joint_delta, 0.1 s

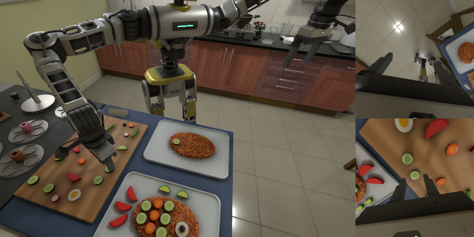R joints 72 74 -91 91 -96 72 -98, 414 -433 859, 0 0 -100, -89 -45 0, 45. L joints -32 132 35 95 124 -83 27, 439 322 1122, 0 0 -100, 0 -100 0, 110. Torso joints 434. Base. Camera 776 -356 1357, -65 34 -68, 42 90 5

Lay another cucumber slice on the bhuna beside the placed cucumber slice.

R493497498497498491501500 B500500500
